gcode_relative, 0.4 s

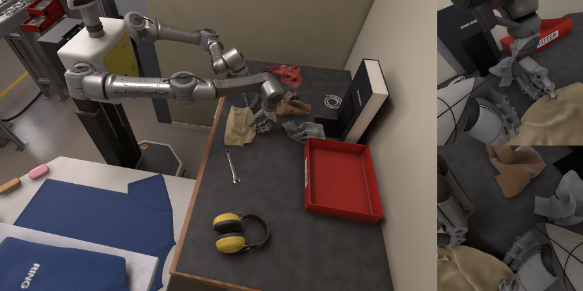R 760 -53 950, -60 -13 -79, 73 32 -61, 23, tips 15 31 134, 25 71 135, 6 70 135, -11 71 131. L 719 45 988, -2 -21 -98, -99 11 0, 0, tips 18 -46 133, 25 -57 135, 7 -58 135, -11 -54 131. Base. Camera 775 -879 1820, -14 61 -78, 98 22 -1

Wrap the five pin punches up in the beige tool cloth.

T1 G91 G1 X-0.2 Y-0.6 Z0.1 A0.0 B0.0 C0.0 S19.4
T1 M100 (thumb) 0.1 -0.5 0.2
T1 M100 (index) 0.4 -1.9 0.5
T1 M100 (middle) 0.0 -0.6 0.0
T2 G91 G1 X-0.1 Y-0.6 Z0.1
